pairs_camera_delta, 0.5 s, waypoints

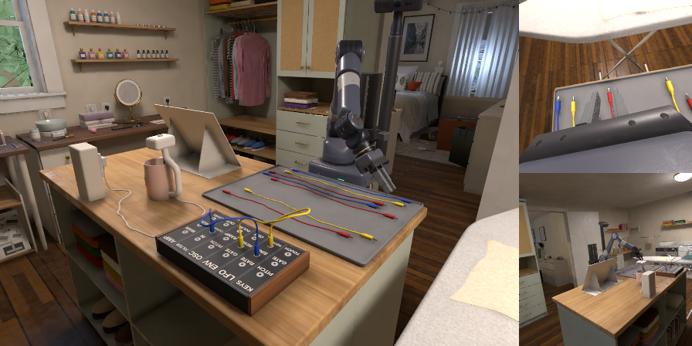R 388 45 952, 48 85 -19, -62 18 -76, 23. Base. Camera 470, -1 -94 -34

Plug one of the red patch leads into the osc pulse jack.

position x=+1 y=+60 z=+16 rotation rx=-0.2 ry=+7.6 rz=-6.9
